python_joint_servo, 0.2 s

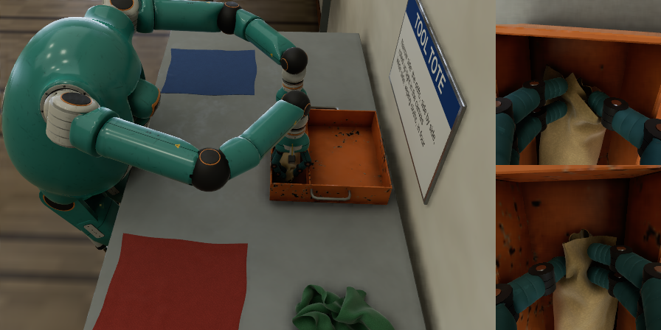R joints 91 41 -66 79 81 -91 -124, 557 -103 43, 0 -1 -100, -100 -1 0, 15, tips 0 -17 145, 12 16 146, -12 15 146. L joints 91 38 -64 77 -100 91 56, 560 86 45, 0 -1 -100, 100 0 0, 18, tips 0 18 145, 12 -17 147, -12 -17 147. Torso joints 441. Base. Camera 479 -1046 1022, -3 70 -71, 100 4 0
right.servo_j([1.594, 0.716, -1.146, 1.376, 1.415, -1.585, -2.169])
right.gripper.move(0.015)
right.move_thumb(0.000, -0.017, 0.145)
right.move_index(0.012, 0.016, 0.146)
right.move_middle(-0.012, 0.015, 0.146)
left.servo_j([1.594, 0.672, -1.117, 1.344, -1.750, 1.594, 0.984])
left.gripper.move(0.018)
left.move_thumb(0.000, 0.018, 0.145)
left.move_index(0.012, -0.017, 0.147)
left.move_middle(-0.012, -0.017, 0.147)
torso.move(0.441)
base.move(0.000, 0.000, 0.000)

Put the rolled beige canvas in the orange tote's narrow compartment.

right.servo_j([1.594, 0.720, -1.144, 1.372, 1.418, -1.587, -2.178])
right.gripper.move(0.022)
right.move_thumb(0.000, -0.022, 0.146)
right.move_index(0.012, 0.018, 0.146)
right.move_middle(-0.012, 0.018, 0.147)
left.servo_j([1.595, 0.675, -1.115, 1.336, -1.746, 1.596, 0.974])
left.gripper.move(0.020)
left.move_thumb(0.000, 0.021, 0.145)
left.move_middle(-0.012, -0.018, 0.146)
